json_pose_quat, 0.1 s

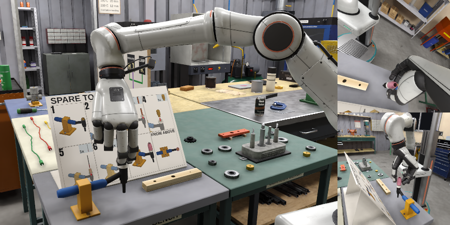R 402 516 146, 26 -1 -96, -96 7 -26, 31, tips 21 40 176, 34 92 178, 9 93 178, -14 57 94, -30 55 84. Base. Camera -367 674 459, 91 -34 -25, -35 -94 1
{"arm": {"position": [0.402, 0.516, 0.146], "rotation": [0.096, -0.677, 0.724, -0.093], "gripper": 0.031, "thumb": [0.021, 0.040, 0.176], "index": [0.034, 0.092, 0.178], "middle": [0.009, 0.093, 0.178], "ring": [-0.014, 0.057, 0.094], "little": [-0.030, 0.055, 0.084]}, "base": [0.000, 0.000, 0.000]}

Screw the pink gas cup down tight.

{"arm": {"position": [0.401, 0.516, 0.146], "rotation": [0.091, -0.678, 0.723, -0.096], "thumb": [0.021, 0.041, 0.176], "index": [0.034, 0.093, 0.178]}}
